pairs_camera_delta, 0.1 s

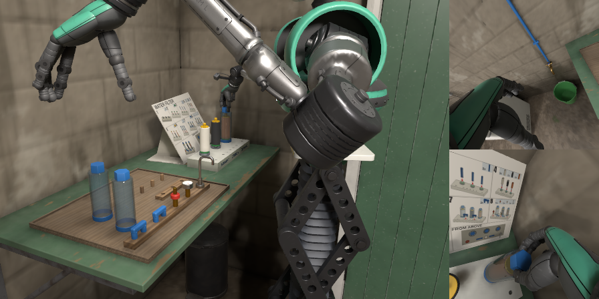R 8 -207 1748, -1 95 30, -38 -29 88, 32, tips 15 25 124, 24 72 125, 6 71 125, -10 40 62, -21 40 56. L -204 -87 534, -1 95 30, 100 3 -7, 96, tips 15 12 123, 21 -106 124, 4 -106 125, -13 -107 122, -28 -104 102. Base. Camera 542, 1 -95 -30

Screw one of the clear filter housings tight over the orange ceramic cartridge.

R: position x=+0 y=-1 z=+0 rotation rx=+0.0 ry=+0.5 rz=+0.1 grip=-15 thumb thumb_x=+2 thumb_y=+22 thumb_z=-6 index index_x=-1 index_y=-11 index_z=-2 middle middle_x=+0 middle_y=-9 middle_z=-3 ring ring_x=+0 ring_y=+0 ring_z=-2 little little_x=+0 little_y=+0 little_z=-2 | L: position x=+0 y=+0 z=+0 | base forward=+0 left=+0 turn_left=+0.0
